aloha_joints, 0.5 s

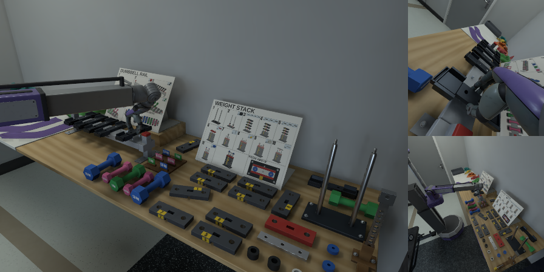R joints 24 87 284 35 -100 -107, 741 -200 123, -1 0 -100, 8 100 0, 28, tips 15 24 122, 24 67 123, 6 67 123, -7 28 64, -17 31 57. Torso joints 621. Base. Camera -146 -1029 630, 81 42 -41, 47 -88 2
[0.422, 1.523, 0.284, 0.615, -1.739, -1.872, 0.30, 0.015, 0.024, 0.122, 0.024, 0.067, 0.123, 0.006, 0.067, 0.123, -0.007, 0.028, 0.064, -0.017, 0.031, 0.057, 0.621, 0.000, 0.000, 0.000]

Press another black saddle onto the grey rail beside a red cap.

[0.423, 1.521, 0.291, 0.609, -1.730, -1.876, 0.14, 0.018, 0.048, 0.114, 0.023, 0.054, 0.120, 0.005, 0.055, 0.119, -0.008, 0.029, 0.063, -0.017, 0.031, 0.058, 0.621, 0.000, 0.000, 0.000]
